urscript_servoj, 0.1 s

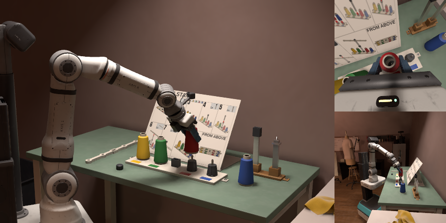R joints 4 0 115 21 31 -32, 579 6 146, 59 14 -80, 23 -97 0, 49. Torso joints 297. Base. Camera -238 -1540 655, 41 89 -23, 91 -42 1
servoj([0.0657, -0.0007, 2.0098, 0.3645, 0.5329, -0.5573])
rq_move(142)
set_torso([0.297])
set_base([0.000, 0.000, 0.0000])

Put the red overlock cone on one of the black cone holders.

servoj([0.0657, 0.0071, 2.0159, 0.3726, 0.5207, -0.5673])
rq_move(165)
set_base([0.000, 0.000, 0.0001])
